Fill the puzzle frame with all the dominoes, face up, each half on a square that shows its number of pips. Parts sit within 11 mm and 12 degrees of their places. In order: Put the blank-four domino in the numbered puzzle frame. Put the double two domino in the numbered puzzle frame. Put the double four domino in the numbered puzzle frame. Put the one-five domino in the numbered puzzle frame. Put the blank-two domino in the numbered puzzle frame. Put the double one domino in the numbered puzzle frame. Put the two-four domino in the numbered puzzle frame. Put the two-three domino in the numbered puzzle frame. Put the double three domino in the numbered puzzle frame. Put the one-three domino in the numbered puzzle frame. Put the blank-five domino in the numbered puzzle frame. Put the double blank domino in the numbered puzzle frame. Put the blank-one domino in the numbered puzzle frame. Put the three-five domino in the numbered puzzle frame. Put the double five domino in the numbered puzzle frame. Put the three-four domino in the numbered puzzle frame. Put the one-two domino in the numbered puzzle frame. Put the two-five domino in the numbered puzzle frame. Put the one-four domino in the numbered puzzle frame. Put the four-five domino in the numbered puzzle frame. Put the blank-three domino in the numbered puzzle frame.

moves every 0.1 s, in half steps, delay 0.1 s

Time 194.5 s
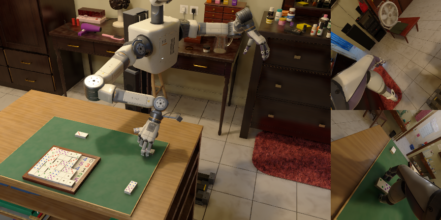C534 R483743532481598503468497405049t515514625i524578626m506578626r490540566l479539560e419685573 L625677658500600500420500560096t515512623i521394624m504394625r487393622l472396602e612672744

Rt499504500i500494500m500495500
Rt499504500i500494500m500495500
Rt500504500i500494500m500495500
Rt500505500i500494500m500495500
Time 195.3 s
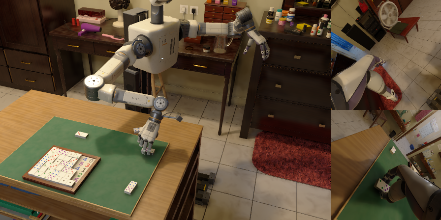C534 R483742532481598503468497405027t515523625i524565626m507565626r490540566l479539560e419685573 L625677658500600500420500560096t515512623i521394624m504394625r487393622l472396602e612672744

R500498500t501508498i499496498m499498498r500500499l500500499
R500484500t501513497i499494498m500496497r500500497l501500497
R500468500t501514497m500495498
R500474500t501513497r500500497l501501497
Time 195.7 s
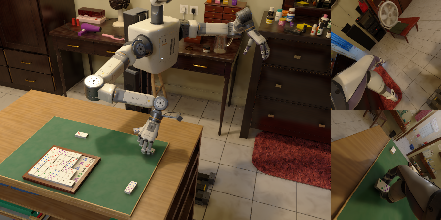C534 R483741532481598503468497405025t515524624i524564625m506564625r490540565l479539558e419684573 L625677658500600500420500560096t515512623i521394624m504394625r487393622l472396602e612672744

R500490500i499493498r500500497l501500498
Rl500500498
Rr500500497l500500498
R497496499
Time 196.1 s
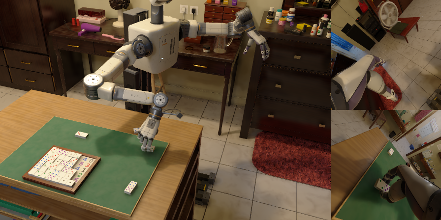C534 R483738532481598503468497405025t515525624i524564625m507564625r490540561l479540555e419683573 L625677658500600500420500560096t515512623i521394624m504394625r487393622l472396602e612672744

R488476493498498501500r500501497l500501498
R471458481496492500500
R440460460488482499500
R412474443479470499500r500501499l500501498
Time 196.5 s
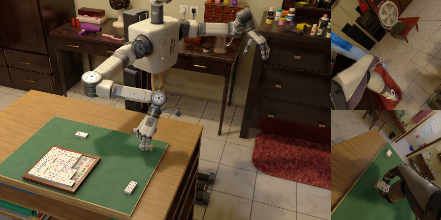C534 R480734530481598501470495405025t515525624i524564625m507564625r490541558l478541553e416678574 L626678658500600500420500560096t515512623i521394624m504394625r487393622l472396602e612672744

R396482433475460503500e455320553
R394484434477452507500e471354559
R393490432485444510500r499501499e481390556
R392496431494436514500
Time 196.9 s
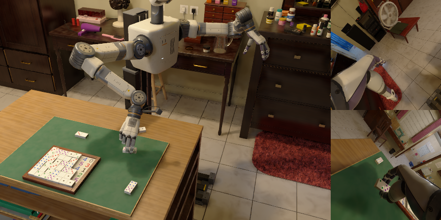C534 R461729517481596481496480402025t515525624i524564625m507564625r490542557l478542551e407646583 L625677658500600500420500560096t515512623i521394624m504394625r487393622l472396602e612672744

R396502433505432515500
R401506435512430514500
R407508439516430510500
R420510446517430507500
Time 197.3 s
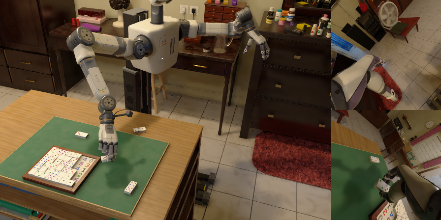C534 R440729502482595474542483411025t515525624i524564625m507564625r490542556l478542551e407633589 L625677658500600500420500560096t515512623i521394624m504394625r487393622l472396602e612672744

R428508449518432505500
R439510457517440503500
R449512465513450500500
R459512471509454500500
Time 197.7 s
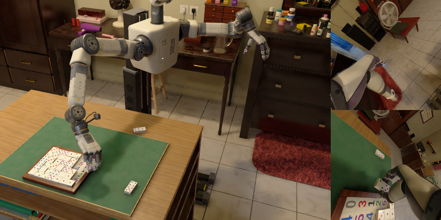C534 R425731492489597479579496439025t515525624i524564625m507564625r490542556l478542551e412640581 L625677658500600500420500560096t515512623i521394624m504394625r487393622l472396602e612672744

R466512477506462499500
R474512484504472500500
R480514492
R487514497500496500500
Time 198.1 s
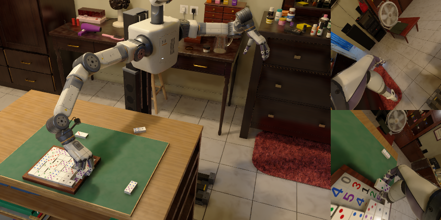C534 R418734487495598482593498464025t515525624i524564625m507564625r490542556l478542551e412660576 L625677658500600500420500560096t515512623i521394624m504394625r487393622l472396602e612672744

R496512497500498500500
R500516496
R500516496
R500510496t500512497i500494498m499495498r500501499
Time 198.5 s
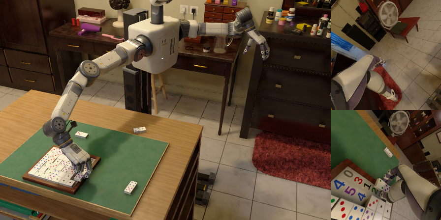C534 R417737487495598482594498466025t515525624i524564625m507564625r490542556l478542551e412669576 L625677658500600500420500560096t515512623i521394624m504394625r487393622l472396602e612672744

R499504498
hold
hold
hold
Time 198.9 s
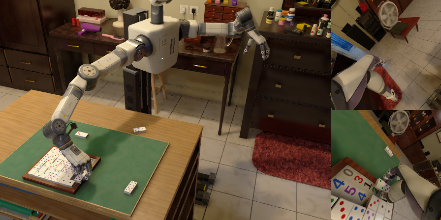C534 R416738486495598482594498466025t514525624i524564625m506564625r490543556l478542551e412673576 L625677658500600500420500560096t515512623i521394624m504394625r487393622l472396602e612672744

Rt501508498i499496499m500496499
Rt500502500i500499500m500499500
R502498499502500504500t500499500i500501500m500501500
R500498500504500509500t500497500i500504500m500504500
R501494502509500522500t500495500i500507500m500507500r500500501
